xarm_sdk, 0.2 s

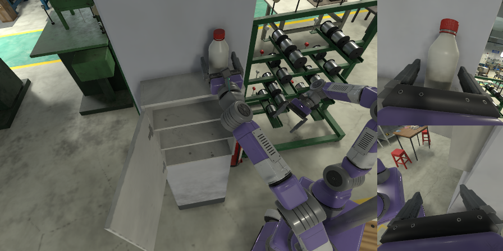R 337 -269 1322, 32 78 -54, 95 -27 18, 94. L 585 -51 1734, 70 -69 17, -71 -71 0, 94. Camera 279 473 2168, 41 -45 -79, -80 -59 -8
right.set_servo_cartesian([337.0, -268.5, 1322.3, 161.9, -55.4, 89.0])
right.set_gripper_position(850)
left.set_servo_cartesian([585.0, -50.8, 1733.7, 0.5, -80.0, 134.6])
left.set_gripper_position(850)

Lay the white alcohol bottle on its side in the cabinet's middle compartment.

right.set_servo_cartesian([337.0, -268.4, 1322.3, 161.9, -55.4, 89.0])
left.set_servo_cartesian([585.0, -50.8, 1733.8, 0.9, -80.0, 134.2])
left.set_gripper_position(488)
